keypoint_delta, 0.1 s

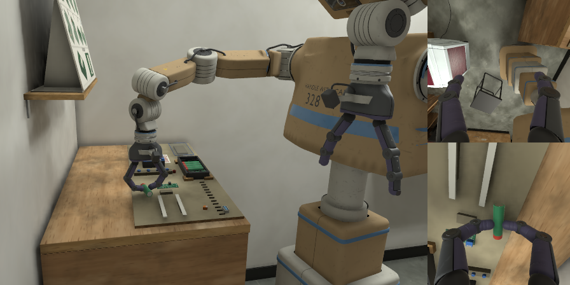R -179 384 911, 0 100 0, -88 0 -47, 12, tips 0 -15 130, 0 14 130. L 248 180 548, 0 100 0, -43 0 90, 126, tips 0 75 146, 0 -74 147. Base. Camera 413, 1 25 97, 100 -4 0

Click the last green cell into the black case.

R514478522488500497513500502t500507496i500492496 L500500500 B500500500
